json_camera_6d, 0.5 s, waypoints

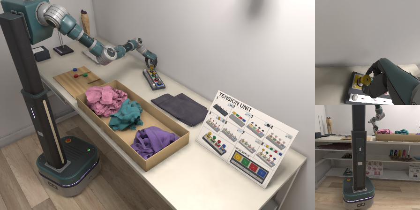R -43 -287 1968, 0 80 60, 100 -3 4, 17, tips 12 24 124, 16 68 125, 7 45 63, -10 43 56, -22 42 51. Base. Camera 1827, 0 -80 -60
{"arm": {"position": [-0.043, -0.287, 1.968], "rotation": [-0.050, -0.598, 0.800, 0.999, -0.027, 0.041], "gripper": 0.017, "thumb": [0.012, 0.024, 0.124], "index": [0.016, 0.068, 0.125], "middle": [0.007, 0.045, 0.063], "ring": [-0.010, 0.043, 0.056], "little": [-0.022, 0.042, 0.051]}, "base": [0.000, 0.000, 0.000]}

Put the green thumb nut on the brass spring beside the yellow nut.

{"arm": {"position": [-0.044, -0.294, 1.963], "rotation": [-0.044, -0.598, 0.800, 0.999, -0.025, 0.037], "gripper": 0.027, "thumb": [0.014, 0.016, 0.124], "index": [0.015, 0.076, 0.125], "middle": [0.007, 0.044, 0.068], "ring": [-0.010, 0.041, 0.060], "little": [-0.021, 0.040, 0.054]}, "base": [0.000, 0.000, 0.000]}
